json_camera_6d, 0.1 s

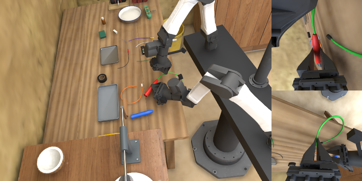R 169 -100 1309, -4 70 71, 35 68 -65, 3. L 96 -21 1277, -79 -6 61, 43 66 62, 21. Camera 1088, -14 -56 -81
{"right": {"position": [0.169, -0.100, 1.309], "rotation": [0.938, -0.216, 0.273, 0.345, 0.677, -0.650], "gripper": 0.003}, "left": {"position": [0.096, -0.021, 1.277], "rotation": [0.439, -0.753, 0.490, 0.429, 0.655, 0.622], "gripper": 0.021}}

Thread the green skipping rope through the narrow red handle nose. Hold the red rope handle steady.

{"right": {"position": [0.163, -0.096, 1.307], "rotation": [0.930, -0.226, 0.288, 0.364, 0.667, -0.650], "gripper": 0.000}, "left": {"position": [0.096, -0.021, 1.277], "rotation": [0.439, -0.753, 0.491, 0.431, 0.655, 0.620], "gripper": 0.011}}
